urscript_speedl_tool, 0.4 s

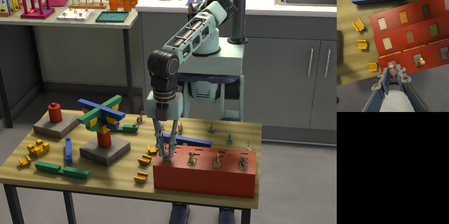R -30 798 1192, 0 100 0, 98 0 -19, 18. Base. Camera 927, -1 49 87, 100 3 0

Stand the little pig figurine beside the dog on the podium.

speedl(in_tool([-0.003, 0.005, 0.019, 0.00, 0.00, 0.00]), a=5)
rq_move(255)
set_base([0.000, 0.000, 0.000])
